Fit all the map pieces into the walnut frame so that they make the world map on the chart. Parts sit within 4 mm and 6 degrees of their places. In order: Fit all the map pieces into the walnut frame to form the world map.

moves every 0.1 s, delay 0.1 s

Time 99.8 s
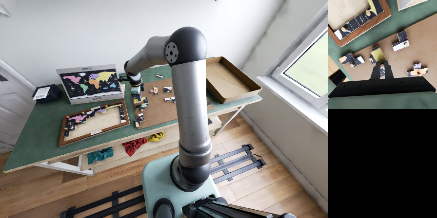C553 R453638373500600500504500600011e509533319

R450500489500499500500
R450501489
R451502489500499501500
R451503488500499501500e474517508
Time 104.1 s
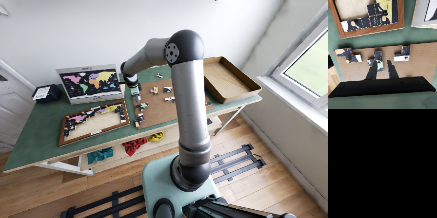C553 R457640375499600500469500595028e514534322

R551501512500491500500
R552502513500491500500
R551502513500491500500
R552503513500491500500
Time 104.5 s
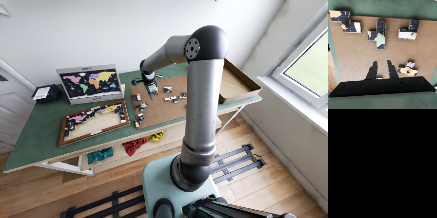C553 R483640381500600500454500589028e529532320

R552504512500491499500
R551505512500491499500
R544504511500492500500
R532503508500493500500
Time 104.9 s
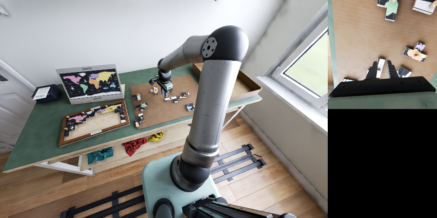C553 R506642386500600500442500581028e539532319

R517505504500495500500
R506508502
R501508501
R500506500
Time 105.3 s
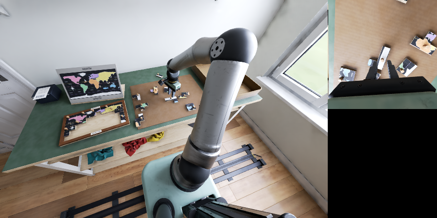C553 R512644388499600500437500578028e541533320

hold
hold
hold
R500507500
